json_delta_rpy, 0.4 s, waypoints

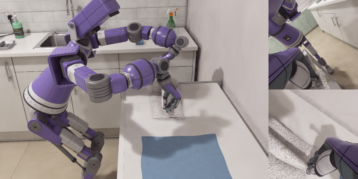R 528 -297 61, -30 3 -95, 95 -7 -30, 0, tips 17 37 126, 23 51 126, 4 46 125, -13 47 122. L 547 110 64, -2 -1 -100, 100 -8 -2, 1, tips 15 -33 126, 17 -49 125, 5 -49 126, -13 -47 122. Camera 375 -1399 712, 0 89 -45, 100 -2 -3

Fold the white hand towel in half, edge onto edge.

{"right": {"position": {"x": -17.3, "y": -0.4, "z": -23.2}, "rotation": {"roll": -0.3, "pitch": 0.7, "yaw": 0.0}, "thumb": {"thumb_x": 0.4, "thumb_y": 25.9, "thumb_z": -10.3}, "index": {"index_x": -3.5, "index_y": -15.1, "index_z": -5.9}, "middle": {"middle_x": 0.6, "middle_y": -5.0, "middle_z": -2.8}, "ring": {"ring_x": 0.0, "ring_y": 0.7, "ring_z": 0.0}}, "left": {"position": {"x": -16.4, "y": 4.1, "z": -22.3}, "rotation": {"roll": 0.8, "pitch": 3.9, "yaw": 0.1}, "grip": 0.00, "thumb": {"thumb_x": 1.8, "thumb_y": -25.9, "thumb_z": -9.7}, "index": {"index_x": 2.8, "index_y": 14.3, "index_z": -6.1}, "middle": {"middle_x": 0.6, "middle_y": 7.9, "middle_z": -4.7}, "ring": {"ring_x": 0.1, "ring_y": 0.4, "ring_z": -0.2}}}
